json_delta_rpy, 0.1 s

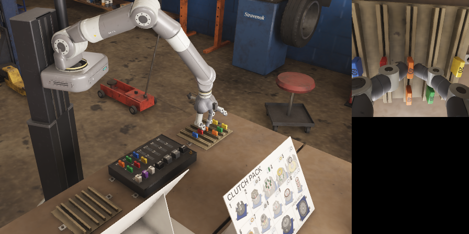R 649 151 49, 5 10 -99, 45 89 11, 7, tips 0 -16 176, 30 125 157, 0 14 178, -30 124 157. Base. Camera 878 -1318 983, -21 83 -52, 97 26 2

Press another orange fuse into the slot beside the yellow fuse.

{"arm": {"position": {"x": 0.0, "y": -0.1, "z": 0.9}, "grip": 0.00, "thumb": {"thumb_x": 0.0, "thumb_y": 0.8, "thumb_z": -1.9}, "index": {"index_x": 0.0, "index_y": -1.1, "index_z": 1.1}, "middle": {"middle_x": 0.0, "middle_y": -3.4, "middle_z": -2.9}, "ring": {"ring_x": 0.0, "ring_y": -1.1, "ring_z": 1.1}}}
